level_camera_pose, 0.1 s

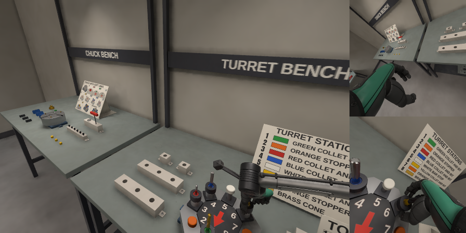R 255 512 415, 0 100 -1, 71 0 70, 46, tips 15 15 124, 24 76 125, 6 76 125, -10 42 61, -22 40 55. L -466 249 284, -1 100 -2, 16 -2 -99, 43, tips 15 -17 125, 24 -76 125, 6 -76 125, -10 -41 66, -22 -39 59. Base. Head -8 22. Camera 631, 0 40 92, 100 0 0
R564628354500600499571500570046t500500500i500500500m500500500r500500500l500500500 L383562321499600498516498401043t500500500i500500500m500500500r500500500l500500500 B500500500 E500500

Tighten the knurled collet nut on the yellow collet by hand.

R564628354500600499530501595043t500503500r500500502l501500503 L383562321498600498516498401043l501500500
